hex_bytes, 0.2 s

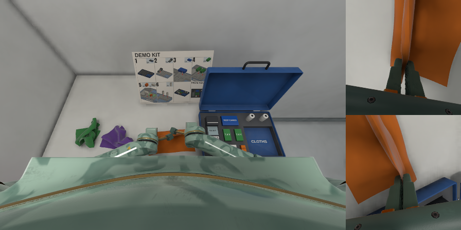R 85 679 240, 1 91 40, 0 -40 91, 2. L -95 680 213, -1 92 40, 0 40 -92, 8. Base. Head 0 63. Camera 734, 0 89 45, 100 0 0

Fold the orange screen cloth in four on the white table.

7FA7E4804800800800FF78068298038177FF7F8F47800800800800800
